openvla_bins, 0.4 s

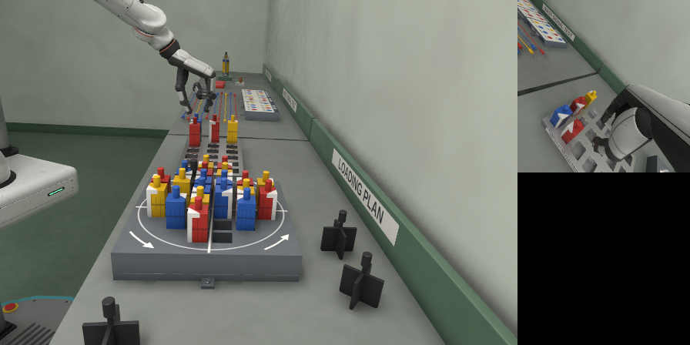R -201 -214 1194, -2 91 41, 91 -15 38, 21, tips 21 37 176, 22 97 178, 9 62 105, -14 57 93, -30 55 85. Camera 443, 7 -92 -37

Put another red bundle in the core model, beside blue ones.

116 127 162 128 128 128 39 128 128 128 128 128 128 128 128 128 128 128 128 128 128 128
